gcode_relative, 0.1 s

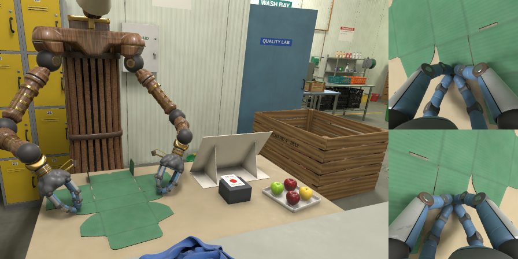R 773 -169 23, 25 52 -82, 90 -44 0, 12, tips 0 -16 179, 16 0 178, 0 16 179, -15 0 178. L 762 217 23, 28 -50 -82, -87 -50 0, 12, tips 0 16 179, 16 0 179, 0 -16 179, -15 0 178. Base. Camera 1842 -153 682, -86 42 -29, 42 91 5

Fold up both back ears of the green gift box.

T1 G91 G1 X-0.4 Y3.9 Z0.2 A0.0 B0.0 C0.0 S12.7
T2 G91 G1 X-0.1 Y-3.7 Z0.3 A0.0 B0.0 C0.0 S12.6
